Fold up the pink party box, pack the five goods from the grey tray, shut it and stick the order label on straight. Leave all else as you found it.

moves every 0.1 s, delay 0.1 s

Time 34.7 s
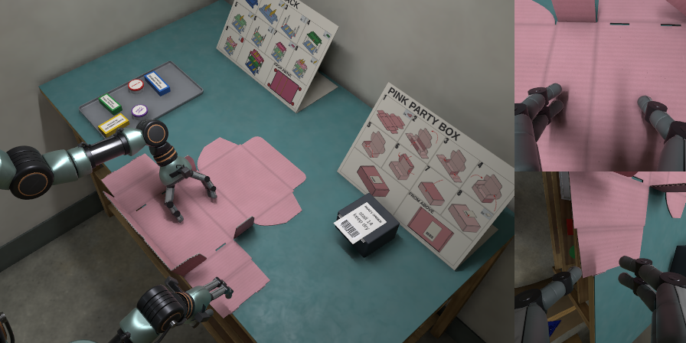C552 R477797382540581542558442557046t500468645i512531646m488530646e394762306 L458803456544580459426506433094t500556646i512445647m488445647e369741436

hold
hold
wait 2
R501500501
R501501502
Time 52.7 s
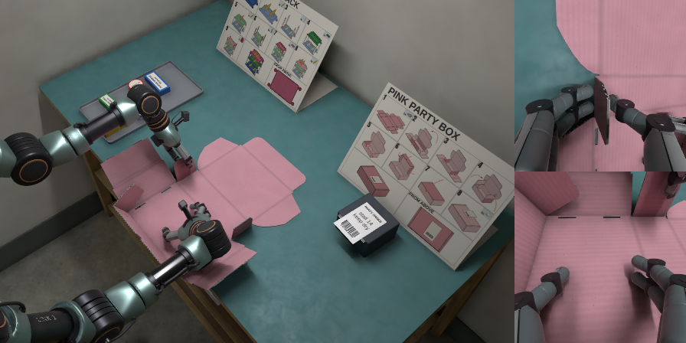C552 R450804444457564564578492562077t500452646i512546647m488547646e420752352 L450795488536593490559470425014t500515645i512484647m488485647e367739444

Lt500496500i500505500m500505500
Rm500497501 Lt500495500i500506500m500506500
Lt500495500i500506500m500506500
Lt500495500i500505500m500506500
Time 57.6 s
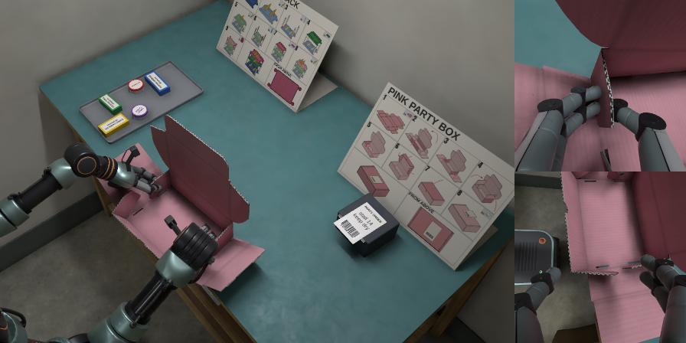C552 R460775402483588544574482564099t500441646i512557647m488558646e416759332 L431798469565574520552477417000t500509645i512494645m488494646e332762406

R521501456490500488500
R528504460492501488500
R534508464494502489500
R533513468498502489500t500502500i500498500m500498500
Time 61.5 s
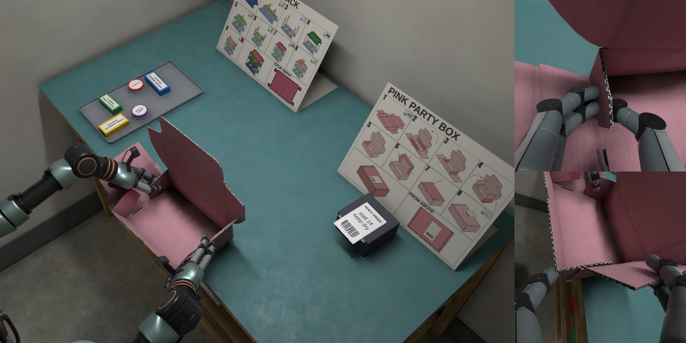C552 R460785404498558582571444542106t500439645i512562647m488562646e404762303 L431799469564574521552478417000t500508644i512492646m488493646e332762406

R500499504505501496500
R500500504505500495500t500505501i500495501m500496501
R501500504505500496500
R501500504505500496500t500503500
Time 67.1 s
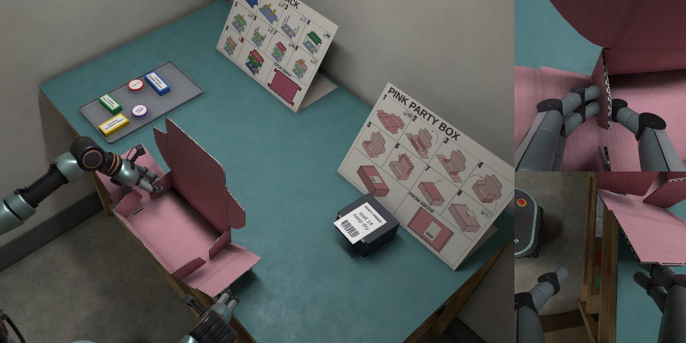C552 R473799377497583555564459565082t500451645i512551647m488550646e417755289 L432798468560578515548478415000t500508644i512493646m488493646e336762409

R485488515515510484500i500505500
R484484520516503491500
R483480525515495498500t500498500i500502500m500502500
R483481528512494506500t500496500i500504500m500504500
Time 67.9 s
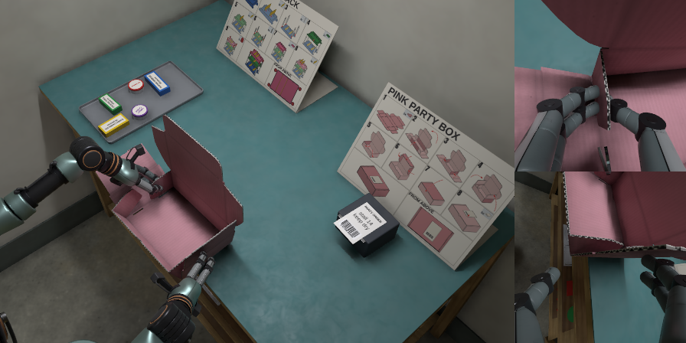C552 R460786397502561579568441544104t500438646i512560647m488560647e402760297 L432798468560578515549478415000t500508644i512492646m488493646e336762409

R493496513506505503500t500504500i500497500m500496500
R497499508506505499500t500508501i500495501m500496501
R499500505505504497500t500515501i500490502m500491501
R501500504504503496500t500522500i500484501m500485501
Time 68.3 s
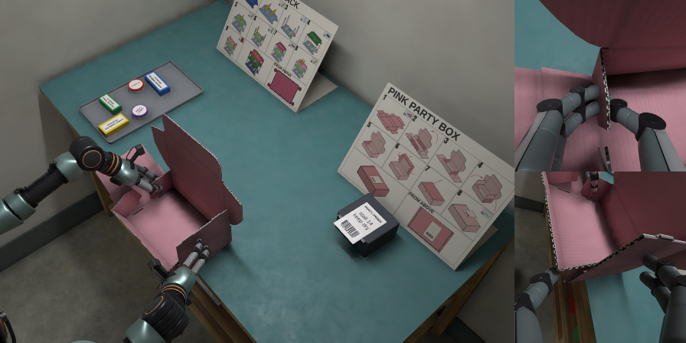C552 R458785402504555583573442535100t500441646i512559646m488557647e397761300 L432798468561578515549478415000t500508644i512492646m488493646e336762409

R502500504504502495500t500522499i500483501m500484501
R502500504504501495500t500512499i500488500m500490500
R502500503504501495500t500504499
Rt500499500i500497499m500500499 Lt500479488i500515494m500517492
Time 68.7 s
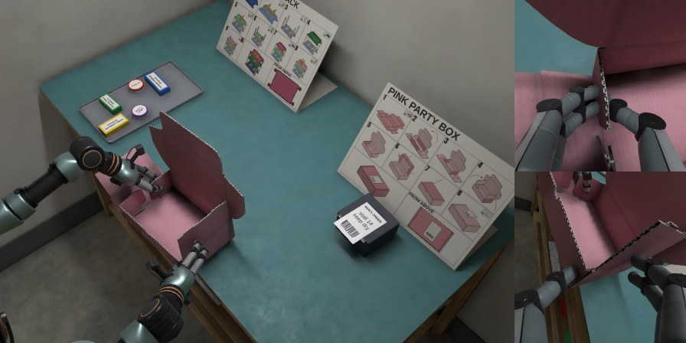C552 R459785404510549586570434529062t500463646i512544648m488541648e394761301 L432798469561578515549478415000t500507644i512492646m488493646e336762409

Rt500503500i500493499m500495499
Ri500493499m500495499
Rt500505499i500493499m500495499
Ri500493499m500496499
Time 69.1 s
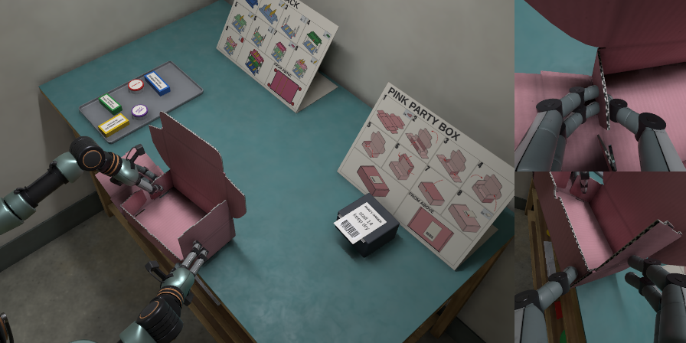C552 R459785404512548587569433528058t500463645i512541647m488537647e393761300 L432798469561578515549478415000t500508644i512492646m488494646e336762409

Rt500502500i500495500m500499500
R500500502t500497500i500499500m500503500
R501500502500499500500t500488501i500507501m500512501
R502499502500498500500t500482500i500513500m500517500
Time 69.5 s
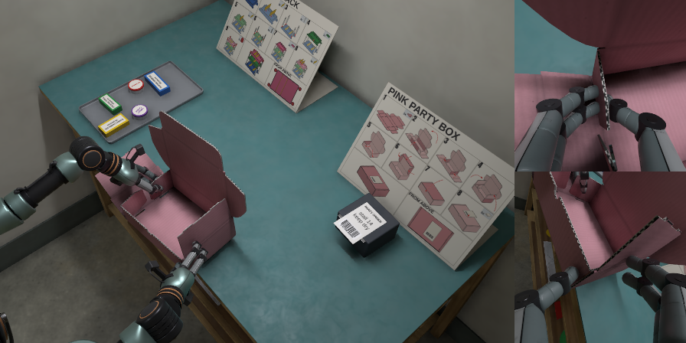C552 R459785404512548587569433527058t500463645i512539646m488537646e394761301 L432798469561578515549478415000t500508644i512492646m488494646e336762409

R503499502t500484500i500514500m500515500
R503499502500498500500t500489499i500511499
R503500501t500495500i500508499
R503500501499499500500t500499500m500501500
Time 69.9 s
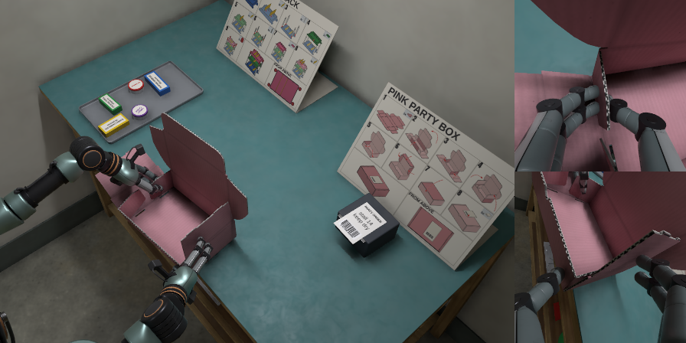C552 R460785405509548587568433529092t500445645i512554647m488553647e396761301 L432798469561578515549478415000t500508644i512492646m488493646e336762409

R502499501499499501500 L499504499
R502499501i500501500
R502499501500498500500
R503499501500498500500i500499500
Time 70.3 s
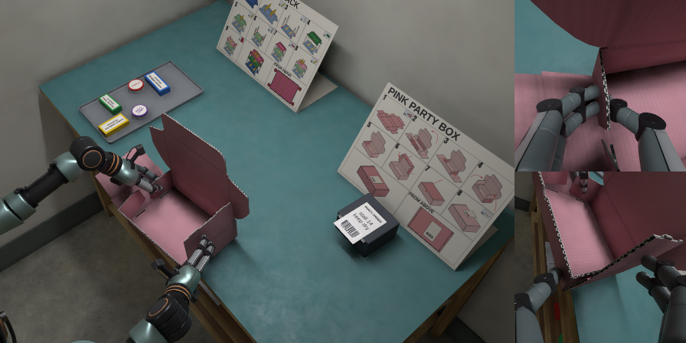C552 R462785406508548587569434531094t500444645i512558646m488553647e399762302 L432799469561578515548478415000t500508644i512492646m488493646e336762409

R503499501i500498501
hold
Rt500505501i500495501m500497500
Rt500507501i500494501m500495501
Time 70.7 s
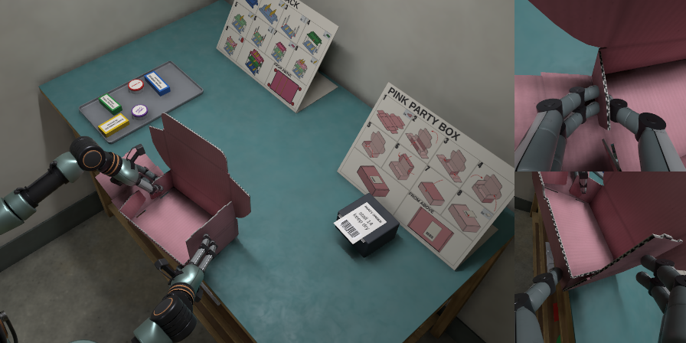C552 R463785406506548587568434532094t500444645i512557647m488553647e400762302 L432798469561578515549478415000t500508644i512492646m488493646e336762409

R499500500
Rm500497500
Ri500496500
Rt500503500m500499500
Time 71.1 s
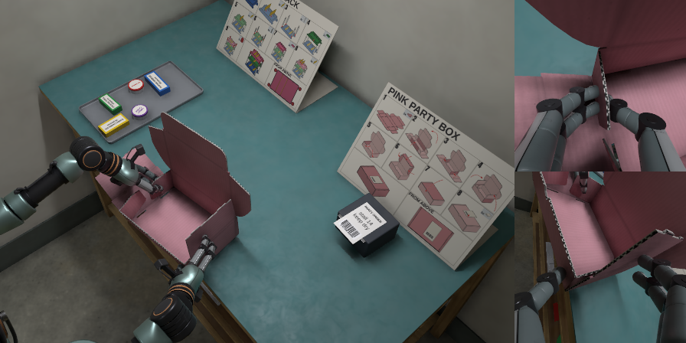C552 R463785406506548587568434532085t500449646i512553647m488548647e400762302 L432798469561578515549478415000t500508644i512492646m488493646e336762409

R501499501501499499500t500504500i500496500m500498500
R502499501502498497500t500505500i500495500m500497500
R502499501503497496500t500505500
R502500501503498496500t500505500i500495500m500497500
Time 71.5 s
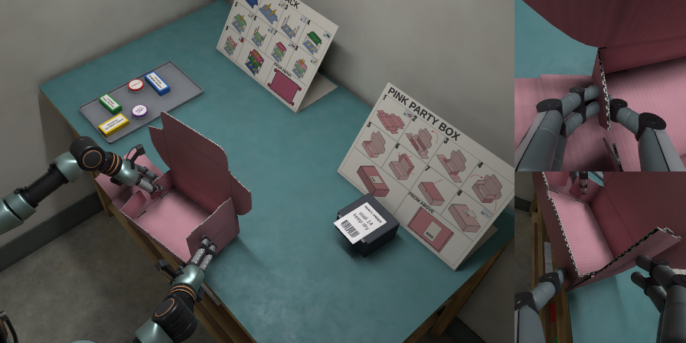C552 R463785406506547588566432532080t500451646i512550647m488546647e401762302 L432798469561578515549478415000t500508644i512492646m488494646e336762409

R502499501502498497500m500497500
R501499501502499498500t500504500i500496500
Rt500504500i500495500m500497500
Ri500496500
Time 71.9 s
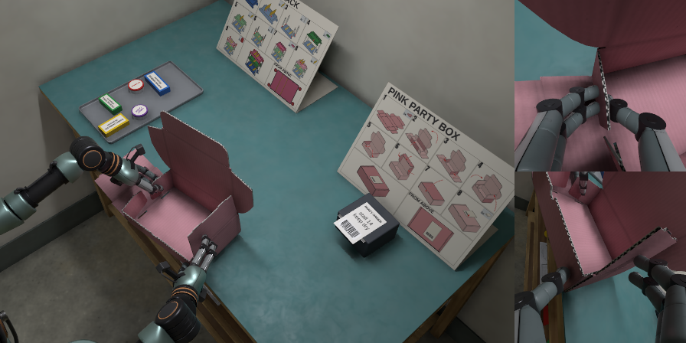C552 R464785406506544590563429531075t500454646i512548647m488543647e402761301 L432798469561578515549478415000t500508644i512492646m488494646e336762409

Rm500499500
Rt500502500
R499499501500499499500t500501500i500498500m500501500
R500500501499497497500
R500501501499496494500t500500499m500502500
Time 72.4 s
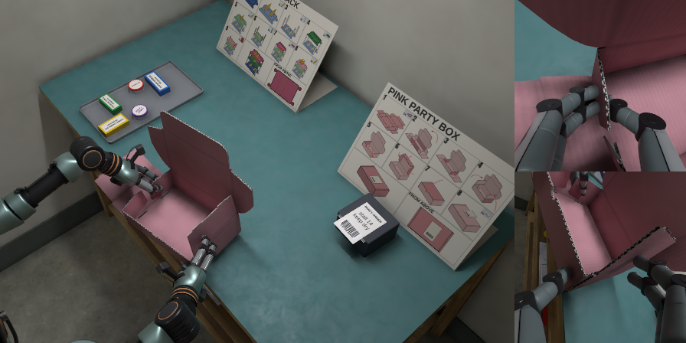C552 R464785407505544590562428531074t500454646i512548647m488542647e402761301 L432798469561578515549478415000t500508644i512492646m488494646e336762409

R501503501500494493500
R501505502502493493500
R502505502502493494500i500497500m500502499
R502504501502495496500t500500501
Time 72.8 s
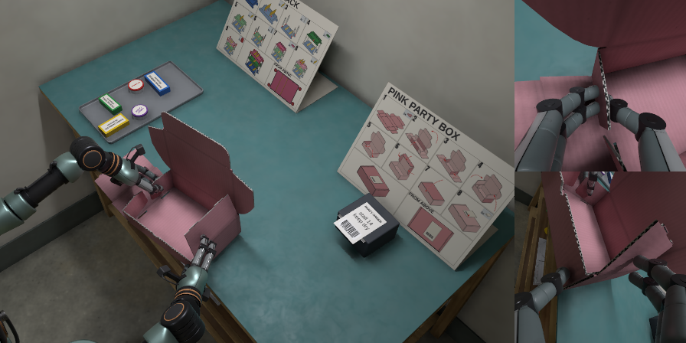C552 R465786407501542591552422536076t500453645i512548647m488544647e404761302 L432798468561578515549478415000t500508645i512492646m488494646e336762409

R501502501501497497500i500496500m500501500
Rt500501501
R499500501500499499500t500503500i500498500m500497500
Rt500507500i500495500m500494500
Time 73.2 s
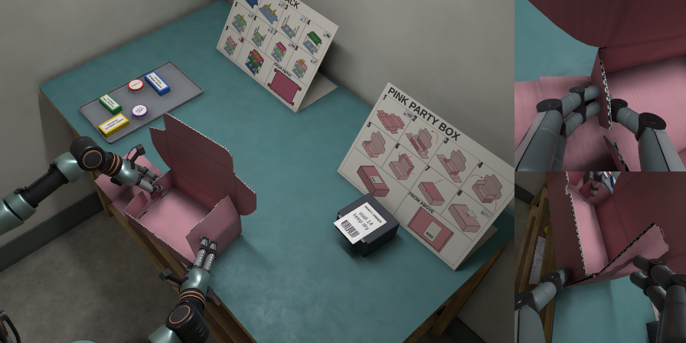C552 R465787407499541591550421536077t500452646i512548646m488545647e406761302 L432798468561578515549478415000t500508645i512492646m488494646e336762409

Rm500495500
hold
R499499502500498498500t500506500i500494500m500497500
R499498503500496496500i500493500
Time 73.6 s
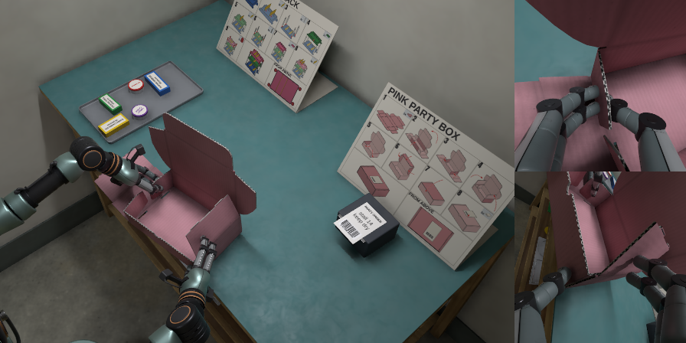C552 R465787407499541591549421537071t500456646i512548646m488540647e406761302 L432798469561578515549478415000t500508645i512492646m488494646e336762409

R499499503500495495500t500506499
R499500503500496496500t500506499i500492500m500498499
R500501502500497498500i500492500m500497500
hold
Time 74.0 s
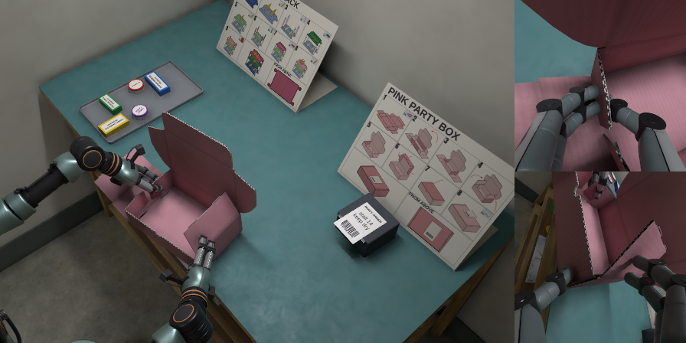C552 R465787408496541591543419539067t500458645i512547646m488538646e407761303 L432798469561578515549478415000t500508645i512492646m488494646e336762409

Rm500499500
Rt500502500i500494500m500501500
R499499501499500499500t500501500i500495500m500502500
R498501502498497495500i500496500m500503500 Li500516493m500516492
R498502504496493490500t500501500
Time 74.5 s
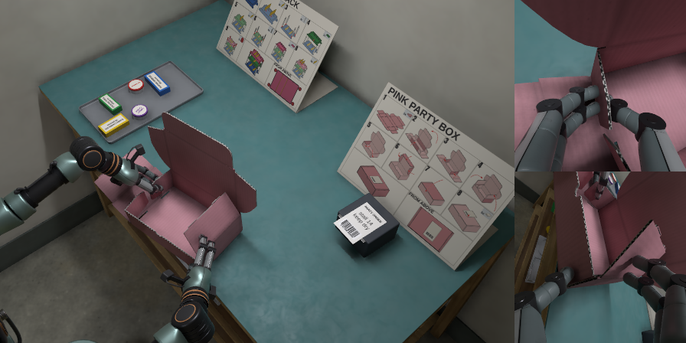C552 R465787408495542591542418539067t500458645i512546646m488537646e408761303 L432798469561578515549478415000t500508645i512492646m488494646e336762409

R497505506492489489500t500500501
R496506507488485490500
R495505508484479492500i500497500m500501500
R494503510481475493500t500502499
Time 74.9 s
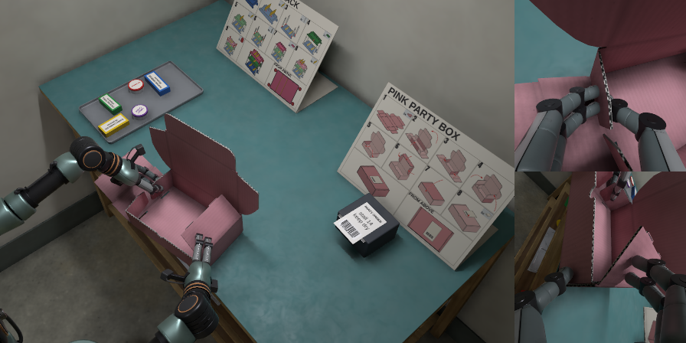C552 R464790409487553584523420555068t500457646i512546646m488539646e412761312 L432798468561578515549478415000t500508645i512492646m488494646e336762409

R493503510478477494500t500507499i500496500m500497500
R493504509477481494500i500495500m500495500
R494505508475487495500m500494500
R496505507474492495500t500505500i500496500m500493500
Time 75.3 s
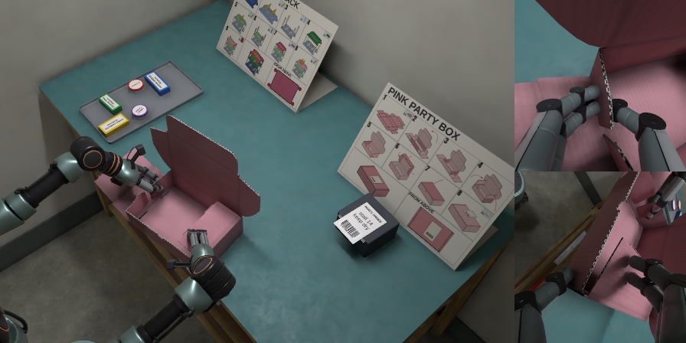C552 R462792412471574561499436577065t500459645i512542646m488540646e418760326 L432798468560578515549478415000t500508645i512492646m488494646e336762409

R497503505481495496500t500506500i500496500m500493500
R498501502491498498500i500496500
R499500499t500507499i500496500m500495500
Ri500497500m500495500
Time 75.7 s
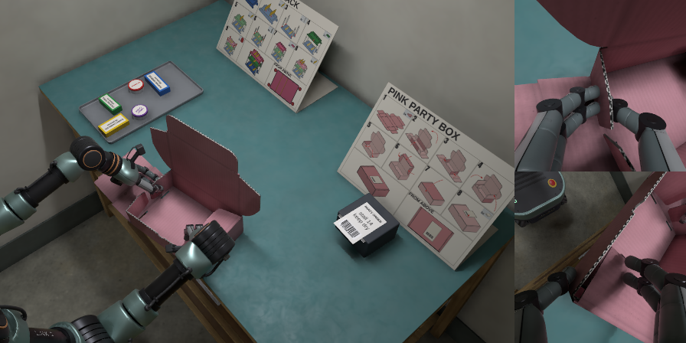C552 R461793413471588539490457590057t500462645i512537646m488536646e418757340 L432798469561578515549478415000t500508645i512492646m488494646e336762409

Rt500506500i500497500m500494500
hold
Rt500504500
hold
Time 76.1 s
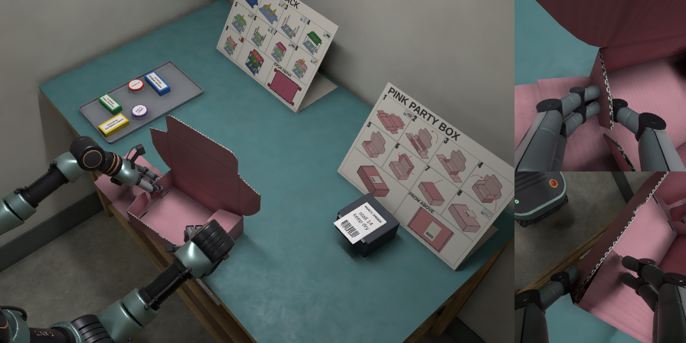C552 R461793413471588538490458590051t500466646i512534646m488533647e418757341 L432798469561578515549478415000t500508645i512492646m488494646e336762409

Rt500502500m500497500
R500499500498500499500t500501500m500498500
R501498500494501498500t500501500m500499500
R502497500491501498500t500499500i500502500m500501500
R503498499490500498500t500497500i500503500m500503500
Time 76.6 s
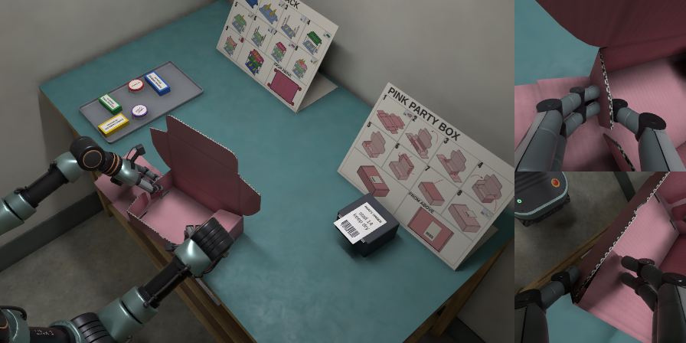C552 R461793413473590534490462592051t500466646i512533646m488534647e418756344 L432798469561578515549478415000t500508645i512492646m488494646e336762409

R503498498492498498500t500499500i500501500m500501500
R503499498494497498500t500498500i500502500m500501500
R503499498495496498500t500493500i500508500m500506500
R504499499495495499500t500488500i500511500m500511499
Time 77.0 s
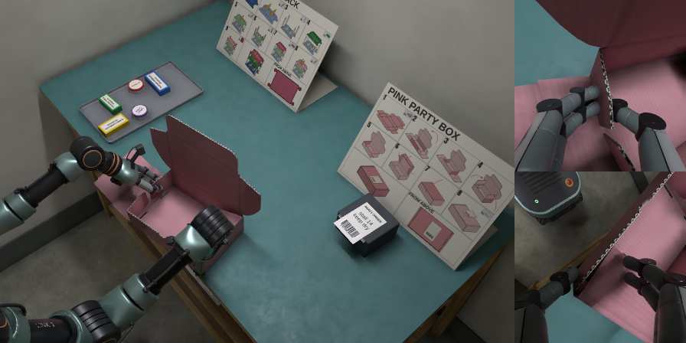C552 R462792412475594524486472595056t500463646i512536646m488538647e419754348 L432798469561578515549478415000t500508645i512492646m488494646e336762409

R505499500495492500500t500493499i500506500m500507499
R508499502495487502500t500491500i500508500m500511499
R508499503497485502500t500497500i500503500m500506500
R507500504500487500500
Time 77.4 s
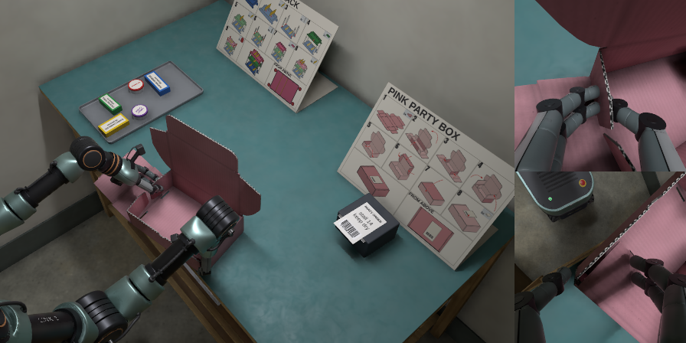C552 R465792412472595515476478594075t500454645i512544646m488548646e423751352 L432798469561578515549478415000t500508645i512492646m488494646e336762409

R504501505502491498500t500502500i500498500m500498501
R502500505503493498500t500506500i500496500m500493501
R501500505503494498500t500509500i500494500m500491501
R500500504504495499500t500509499i500494500m500491500
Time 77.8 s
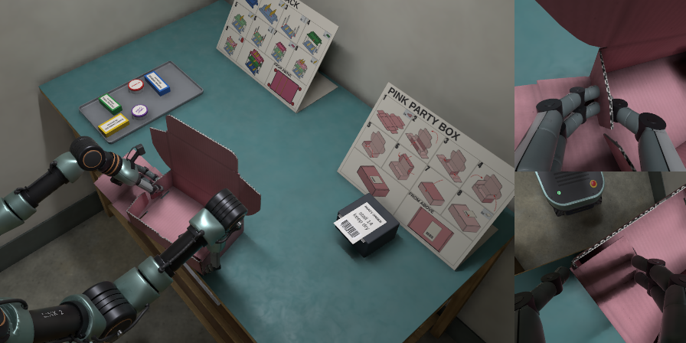C552 R467792414471595512461477589077t500454646i512545646m488550647e426748354 L432798469561578515549478415000t500508645i512492646m488494646e336762409

R500501503504496500500i500494500m500492500 Li500515494m500515493
R501502503505497499500t500507499i500493499m500491499
R501504504506497496500i500494500
R502507505507496491500
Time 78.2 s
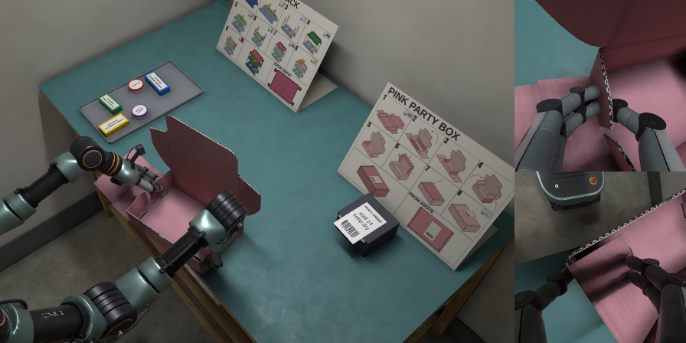C552 R468793416471594517455471584061t500461645i512537646m488542646e425749353 L432798469561578515549478415000t500508645i512492646m488494646e336762409

R504510506508493489500t500506500i500497500m500494500
R505510505508489492500t500506500i500497500m500495500
R505511503508485496500t500506500i500497500m500495501
R506512503508482500500t500505500i500496500
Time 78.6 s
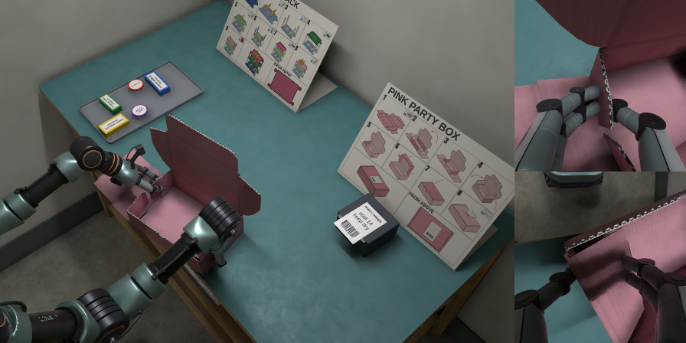C552 R470796418480595525441468575052t500466645i512533646m488537646e423751351 L432798469561578515548478415000t500508645i512492646m488494646e336762409

R505510502506484501500t500505500i500495500m500496501
R503506501503491501500i500495500m500496500
Rt500504499i500494499m500496499
Rt500504499i500493499m500496499
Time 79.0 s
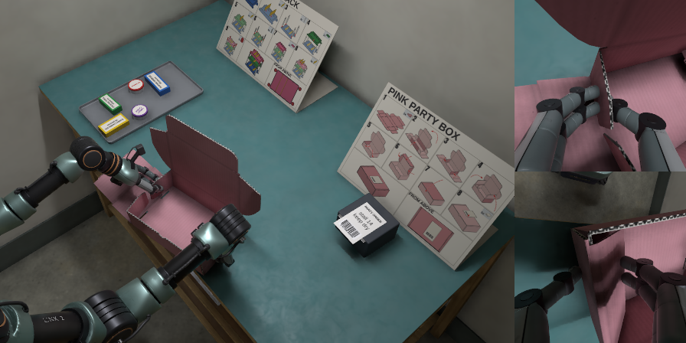C552 R471799419474593527430463560046t500470645i512531646m488533647e427750350 L432798469561578515549478415000t500508645i512492646m488494646e336762409

Ri500495500
Rm500498500
Rt500502500i500497500m500500501
Ri500498500m500501501
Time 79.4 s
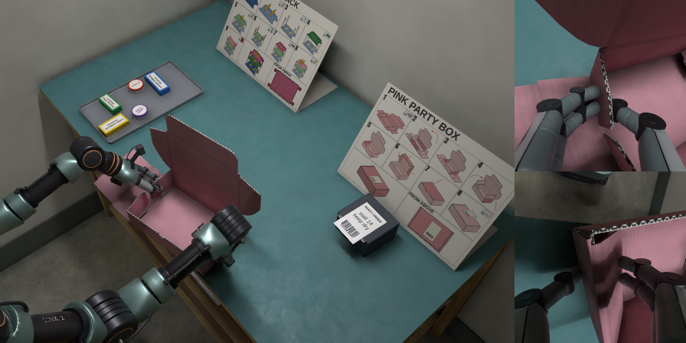C552 R471800419474593527429463560043t500470645i512529646m488531646e427750350 L432798469561578515549478415000t500508645i512492646m488494646e336762409

R499502502494498496500t500506499i500494499m500497500
R499504504484493489500t500507499m500494499
R499504504479492489500t500508499i500492499m500492499
R500504503480495493500t500508499i500492499m500493499
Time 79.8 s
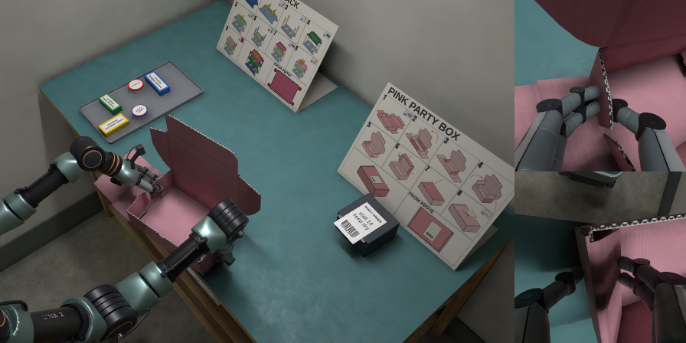C552 R472801419482598513423478560037t500473644i512527646m488528646e425746358 L432798468561578515549478415000t500508645i512492646m488494646e336762409

R502504501483498497500t500510498i500493499m500494499
R502503501484499499500t500511498i500493499m500494499
R501502500488499499500t500511497i500493499m500494499
R500502500t500510497i500492498m500493498
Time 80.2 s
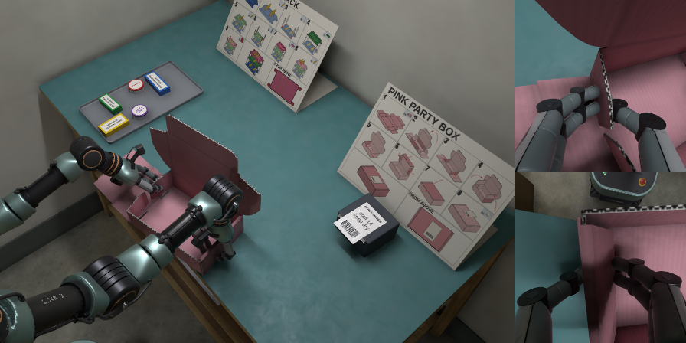C552 R473802419485598488421495561025t500479644i512520645m488522645e429737367 L432798469561578515549478415000t500508645i512492646m488494646e336762409

R500502499498499499500t500511497i500491498m500492498
R501502498499500499500t500512496i500491498
R502502498499500499500t500512496i500490498m500491498
R502502498499500499500t500513496i500489497
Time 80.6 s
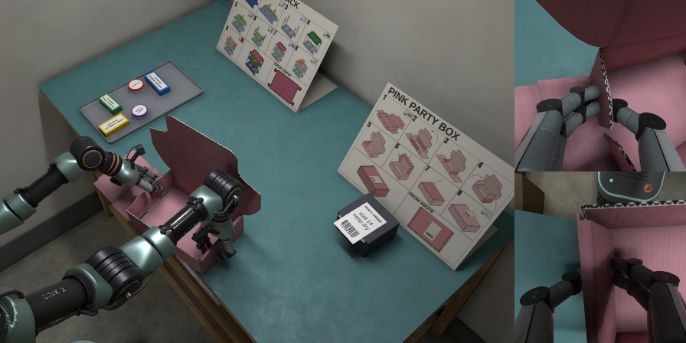C552 R473802418486598485420498561023t500481644i512520645m488521645e430736367 L432798469561578515549478415000t500508645i512492646m488494646e336762409

Ri500488497m500490498
R502502498500500500500t500514495i500487496m500489497
R502502497501500503500
R503502497503500505500t500515494i500487496m500488497
